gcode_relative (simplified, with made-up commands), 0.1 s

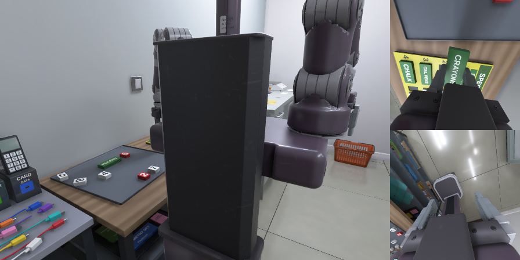R 293 -230 240, 0 0 -100, -21 -98 0, 94. L 325 536 115, -1 0 -100, 11 99 0, 43. Base. Camera -535 -202 457, 81 50 -30, 52 -85 -2

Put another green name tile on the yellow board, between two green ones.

T2 G91 G1 X21.8 Y-9.9 Z-11.5 A0.0 B0.0 C0.9 S31.4
